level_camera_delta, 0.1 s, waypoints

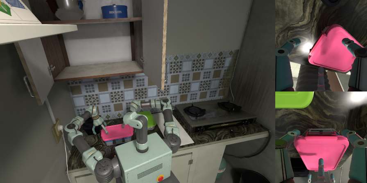R -107 892 1084, -21 98 -4, -29 -10 -95, 123, tips 0 -70 146, 60 35 147, -60 35 147. L -362 874 1028, 20 98 4, 22 -9 97, 124, tips 0 70 147, 60 -34 147, -61 -35 147. Base. Camera 1864, -2 43 90, 100 4 0

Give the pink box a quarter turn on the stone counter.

R500500500500499500499t500501500i500500500m499500500 L502503500509546502501t500500500i500500500m500501500 B500500500
